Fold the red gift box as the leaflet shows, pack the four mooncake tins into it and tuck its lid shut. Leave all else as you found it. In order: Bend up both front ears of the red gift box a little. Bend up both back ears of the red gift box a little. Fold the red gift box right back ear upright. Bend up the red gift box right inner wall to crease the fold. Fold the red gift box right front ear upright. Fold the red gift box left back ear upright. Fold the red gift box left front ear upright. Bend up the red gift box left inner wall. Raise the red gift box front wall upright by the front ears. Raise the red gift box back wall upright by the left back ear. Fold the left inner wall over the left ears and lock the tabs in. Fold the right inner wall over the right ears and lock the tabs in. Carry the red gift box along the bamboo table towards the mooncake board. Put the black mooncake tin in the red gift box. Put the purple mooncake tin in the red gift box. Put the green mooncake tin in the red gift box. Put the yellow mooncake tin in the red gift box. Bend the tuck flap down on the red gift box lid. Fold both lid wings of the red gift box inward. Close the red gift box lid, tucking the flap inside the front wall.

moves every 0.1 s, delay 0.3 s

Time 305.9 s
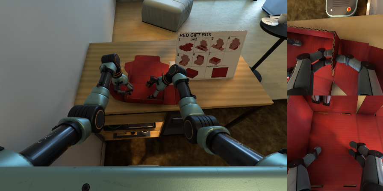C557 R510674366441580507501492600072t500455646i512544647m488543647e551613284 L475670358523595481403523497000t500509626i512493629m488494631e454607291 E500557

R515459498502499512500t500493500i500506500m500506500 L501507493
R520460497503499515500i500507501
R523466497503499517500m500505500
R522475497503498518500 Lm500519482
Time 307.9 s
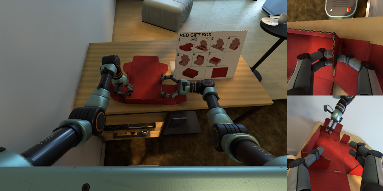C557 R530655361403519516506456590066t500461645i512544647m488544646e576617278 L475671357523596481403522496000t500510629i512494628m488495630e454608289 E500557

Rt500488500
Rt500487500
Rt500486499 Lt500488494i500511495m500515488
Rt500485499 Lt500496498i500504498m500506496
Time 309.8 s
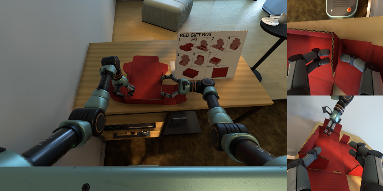C557 R530655362403519516507456590072t500455645i512544647m488544646e576617278 L476672356524595481403523497022t500520629i512481630m488481630e454609288 E500557

L499494523515500495500
L499494524516500495500
L498495528516499495500
L499497532515500494500
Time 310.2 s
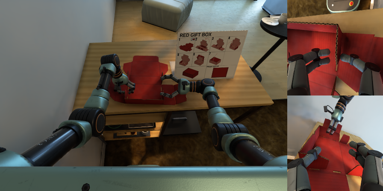C557 R530655362403519516507457590073t500454645i512544647m488544646e576617278 L476669361526596490404526499022t500520629i512481630m488481630e454609288 E500557

L499498537514501495500
L498500537512501496500
L498500539512501495500
Rt500487498 L499500536511501495500
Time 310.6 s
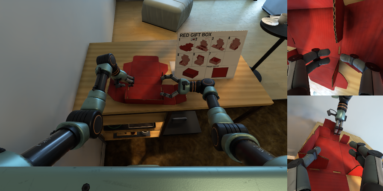C557 R530654362403519516507456590073t500453646i512544647m488544646e576617278 L476667374534593512406534506022t500520629i512481630m488481630e451610288 E500557

L499499522507500497500
hold
L500499499
hold
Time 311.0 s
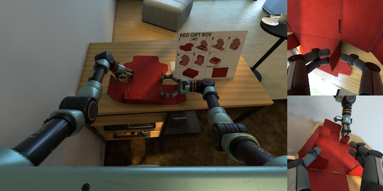C557 R530654362403519516507457590074t500453646i512544647m488544646e576617278 L476667391541587527409539514022t500520629i512481630m488481630e448600297 E500557

hold
Rt500487499
hold
hold
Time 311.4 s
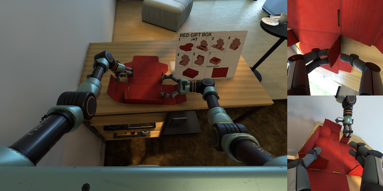C557 R530655362403519516507457590073t500454645i512544647m488544646e576617278 L476667393541586529409539514022t500520629i512481630m488481630e447598298 E500557

L501499498
hold
L500499498
hold
L500499499
hold
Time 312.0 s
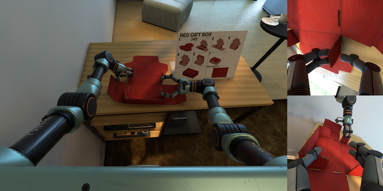C557 R530655362403519516506457590073t500454645i512544647m488544646e576617278 L476667393541586529409539514022t500520629i512481630m488481630e447599298 E500557

Lt500494500i500504500m500505500
hold
Lt500494500i500505500
Rt500487500 Li500505500m500505500
Lt500498500i500505500m500505500
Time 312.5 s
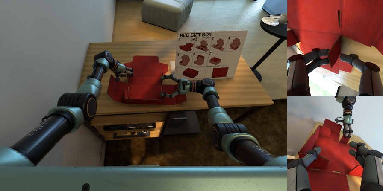C557 R530655362403519516506457590073t500454645i512544647m488544646e576617278 L476667392541586529409539514018t500518630i512482630m488483630e447599298 E500557

Lt500497500i500505500
Rt500487499 Lt500497500i500505500m500505500
Lt500496500i500505500m500505500
Lt500496500i500505500m500505500
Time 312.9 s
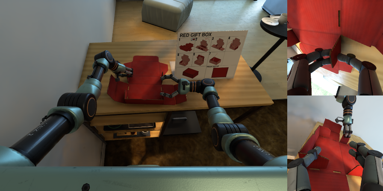C557 R530655362403519516506457590073t500454646i512544647m488544646e576617278 L476667392541586529409539514008t500513630i512488630m488489630e447599298 E500557

Lt500500499i500501500m500500499
Rt500487498 Lt500493494i500505496m500505496
Lt500486489i500511492m500511492
Lt500481485i500515489m500515490
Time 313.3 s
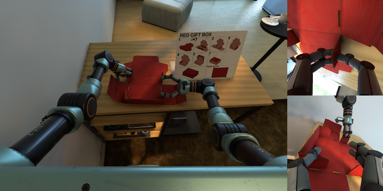C557 R530655362403519516507457590073t500454646i512544647m488544646e576617278 L476667393541586529409539514001t500511630i512492631m488492631e448599298 E500557

Li500515490
L503498499502501500500t500481485i500515490m500515491
L508498500504502500500t500481486m500514492
L509497499507502500500
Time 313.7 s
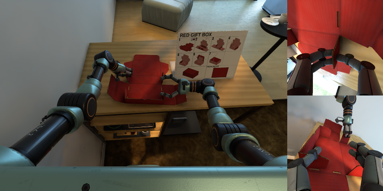C557 R530655361403519516506457590072t500455646i512544647m488544646e576617278 L475667393541586529409539514000t500510629i512493629m488494629e448599298 E500557

L504495496510501500500t500481485i500514491
Rt500489499 L501496492513501499500
Rt500490499 L500496490515501499500
L500497489516500499500
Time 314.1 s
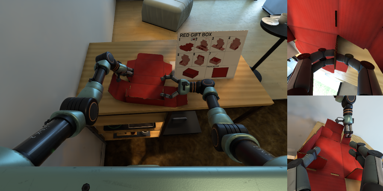C557 R530655361403519516506457590074t500453645i512544647m488544646e576617277 L477666393541584535409537518000t500509629i512494629m488494629e449602295 E500557

L501497489518500499500
Rt500491499 L502498488519501499500
L502500487519501499500
L501501487517500499500
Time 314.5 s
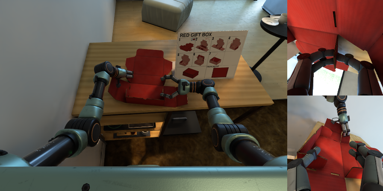C557 R530655361403519516506456590074t500453645i512544647m488544646e576617277 L477665390541574553409532526000t500509630i512494629m488495630e450615281 E500557

Rt500491499 L500502487515500500500
Rt500492499 L501503487508500501500
L502503488498499501500
Rt500493500 L502504488492499501500
